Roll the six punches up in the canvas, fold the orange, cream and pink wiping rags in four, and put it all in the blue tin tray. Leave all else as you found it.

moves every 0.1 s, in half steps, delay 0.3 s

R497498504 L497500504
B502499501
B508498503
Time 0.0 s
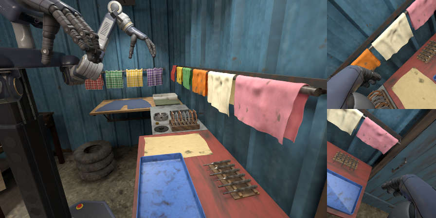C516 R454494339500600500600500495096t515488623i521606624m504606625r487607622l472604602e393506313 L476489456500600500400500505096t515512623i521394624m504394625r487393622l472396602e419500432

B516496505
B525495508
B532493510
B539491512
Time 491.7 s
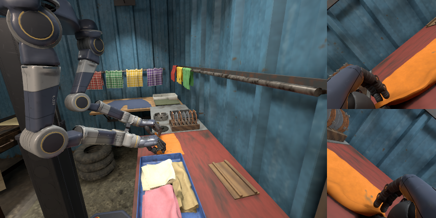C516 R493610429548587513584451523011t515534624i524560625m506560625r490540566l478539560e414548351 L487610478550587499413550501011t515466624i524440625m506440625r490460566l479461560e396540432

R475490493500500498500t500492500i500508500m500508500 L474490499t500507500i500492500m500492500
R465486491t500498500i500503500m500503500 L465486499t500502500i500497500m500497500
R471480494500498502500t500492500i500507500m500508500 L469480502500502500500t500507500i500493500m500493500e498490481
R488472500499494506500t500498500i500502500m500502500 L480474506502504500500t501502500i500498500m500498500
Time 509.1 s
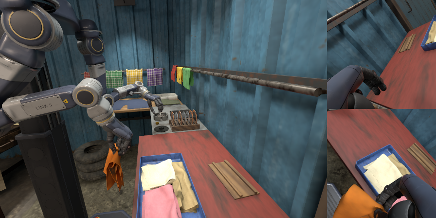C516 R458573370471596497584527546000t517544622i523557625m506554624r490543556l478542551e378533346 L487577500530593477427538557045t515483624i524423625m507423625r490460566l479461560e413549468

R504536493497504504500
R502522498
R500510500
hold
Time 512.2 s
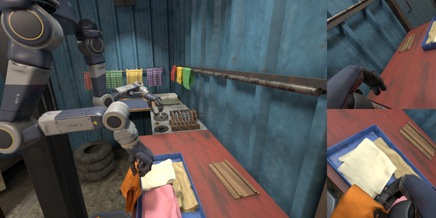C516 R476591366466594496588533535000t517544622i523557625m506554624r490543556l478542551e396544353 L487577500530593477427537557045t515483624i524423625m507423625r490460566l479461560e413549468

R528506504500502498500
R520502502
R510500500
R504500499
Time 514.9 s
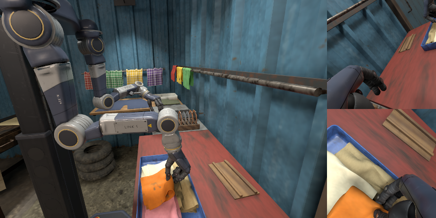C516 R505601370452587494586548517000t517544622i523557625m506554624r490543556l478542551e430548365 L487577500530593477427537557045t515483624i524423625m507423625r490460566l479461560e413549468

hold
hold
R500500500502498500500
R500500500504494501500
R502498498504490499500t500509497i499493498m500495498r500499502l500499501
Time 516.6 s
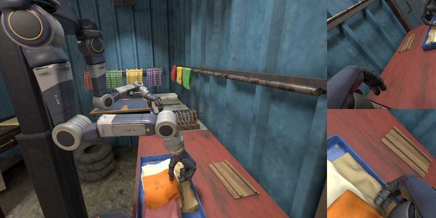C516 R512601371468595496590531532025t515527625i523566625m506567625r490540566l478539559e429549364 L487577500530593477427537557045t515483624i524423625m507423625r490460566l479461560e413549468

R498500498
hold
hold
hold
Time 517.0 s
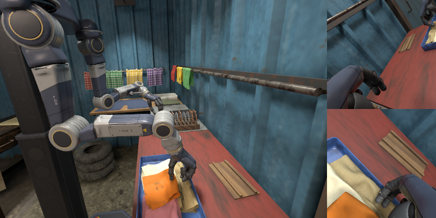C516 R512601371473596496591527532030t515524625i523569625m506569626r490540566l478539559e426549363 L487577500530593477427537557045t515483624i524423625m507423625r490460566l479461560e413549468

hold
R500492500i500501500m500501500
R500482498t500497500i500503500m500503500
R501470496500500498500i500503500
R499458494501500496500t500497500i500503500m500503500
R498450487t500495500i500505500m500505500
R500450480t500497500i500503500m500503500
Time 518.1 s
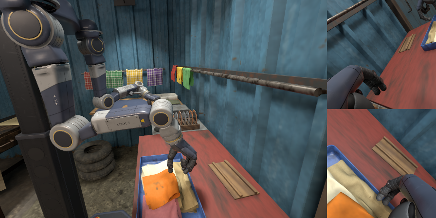C516 R513589368475597497591525532042t514519625i523575625m506576626r490540566l478539559e428549364 L487577500530593477427538557045t515483624i524423625m507423625r490460566l479461560e413549468

R499468447496504499500t500491500i500509500m500509500
R499468447498504500500t500497500i500503500m500503500
R498470449498504500500t500491500i500509500m500509500
R499474457496502499500t500496500i500503500m500504500
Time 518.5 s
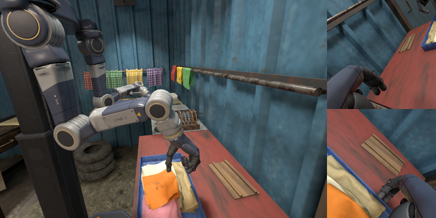C516 R513581357476597495593524529055t515512625i524582626m506582626r490540566l478539559e431548364 L487577500530593477427537557045t515483624i524423625m507423625r490460566l479461560e413549468

R498482471498502500500t500494500i500506500m500506500
R497490483
R498494491
R498498498498500500500
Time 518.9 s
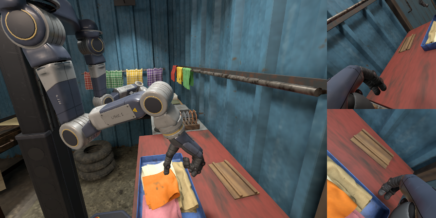C516 R513575347476597494593524526070t515504625i524589626m506589626r490540566l478539559e435548364 L487577500530593477427537557045t515483624i524423625m507423625r490460566l479461560e413549468

R498500500
hold
Lt500501500i500499500m500499500
R493498496 L496498499
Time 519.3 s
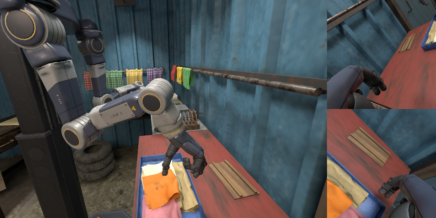C516 R513573344477597494594524525076t515501625i524592626m506592626r490540566l478539559e436547364 L487577500530593477427537557045t515483624i524423625m507423625r490460566l479461560e413549468

R486494491500500498500t500498500i500502500m500502500 L492496498500498502500t500504500i500496500m500497500
R475492485501502496500 L484492499502494502500m500497500
R464488478t500497500i500503500m500503500 L478488498503492505500t500504500i500496500m500497500
R455486470503502496500 L474486497503490505500t500505500i500496500m500495500
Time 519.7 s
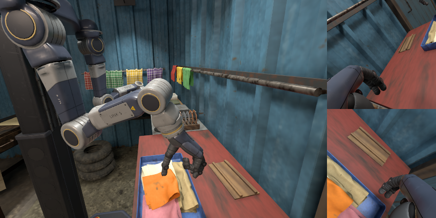C516 R512573344477597493594524525076t515501625i524592626m506592626r490540566l478539559e436548364 L487577500530593477427537557046t515484624i524422625m507422625r490460566l479461560e413549468

R451484468503502495500t500497500i500503500m500503500 L472484498503490505500m500497500
R449484467 L470484498503490507500t500506500i500494500m500494500
R447484469501502496500t500497500i500503500m500504500 L470486498503490507500t500503500i500497500m500497500
R449484469501502494500 L472486498503488507500t500507500i500493500m500493500
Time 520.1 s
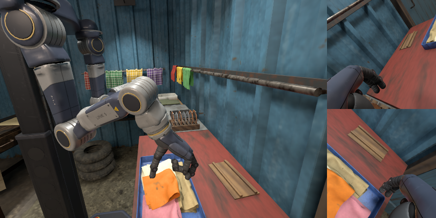C516 R505571339480598495595521524083t515498625i524596626m506595626r490540566l478539559e431548363 L483575500528594481422534552057t515489624i524417625m507417625r490460566l479461560e410549464

R448484467t500497500i500503500m500504500 L472484498503488507500t500503500i500497500m500497500
R448484467501502496500 L470484498503488505500t500508500i500492500m500492500
R449484467501502496500t500497500i500503500m500503500 L470484498503490505500t500503500i500497500m500497500
R449484469501502496500 L470486498503490507500t501509500i500492500m500492500
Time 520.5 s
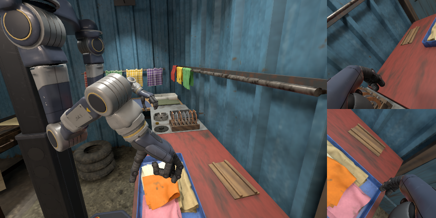C516 R494567332484599496596517523090t515494625i524599626m507599626r490540566l478539559e424549363 L476571500524596485416528546069t515495624i524411625m507411625r490460566l479461560e408549460

R449484469503502496500t501497499i500503499m500503499 L472486498503488507500t501504500i500497500m500496500
R449484469503500495500 L472486498503488507500t500508500i500494501m500491500
R449484469501500494500t500497499i500503499m500503499 L472486498503490507500t500504500i500496500m500496500
R453486472501502496500m500502500 L474486499503490505500t500506499i500493499m500493500
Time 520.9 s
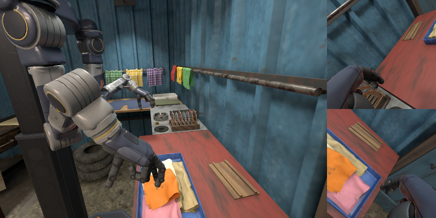C516 R482563324487599497597513521096t515491624i524603625m507603626r490540566l478539559e420549364 L469568499521597490411523538086t515504624i524403625m507403625r490460566l479461560e405548454

R460488476 L476488497503492505500t500504499
R473492482500500498500 L484492499501494504500t500504499i500494498m500496500
R484494489 L490496500
R491496496 L494498501
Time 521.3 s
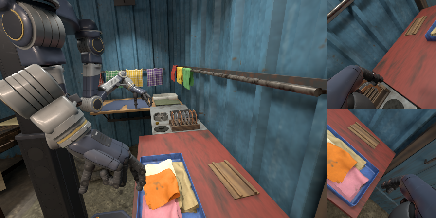C516 R473560318491600498597509521096t515488623i524606624m507606625r490540566l478539559e420549364 L464565499518598494407519532096t515509624i524399626m507397626r490460566l479461560e403547451

hold
hold
hold
hold
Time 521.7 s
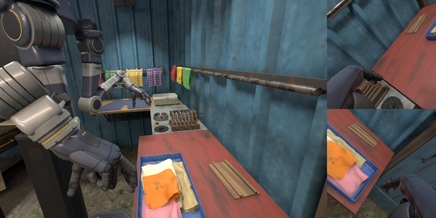C516 R470559316492600498597509521096t515488623i524606624m507606625r490540566l478539559e423549364 L462565499517598494406518531096t515512623i524397625m507394626r490460566l479461560e403547450

hold
hold
L498500502
hold
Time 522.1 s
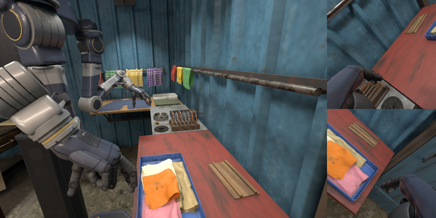C516 R470559316491600498597509521096t515488623i524606624m507606625r490540566l478539559e423549364 L462565499517598494406518531096t515512623i524397625m507394626r490460566l479461560e403547450

L498500502
R498500500
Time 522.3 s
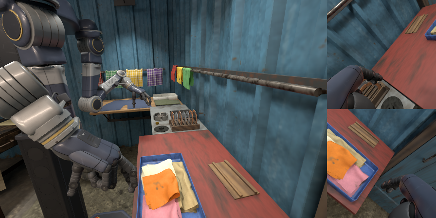C516 R470559316491600498597509521096t515488623i524606624m507606625r490540566l478539559e423549364 L462565499517598494406518531096t515512623i524397625m507394626r490460566l479461560e403547450

hold
hold
hold
hold
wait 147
done
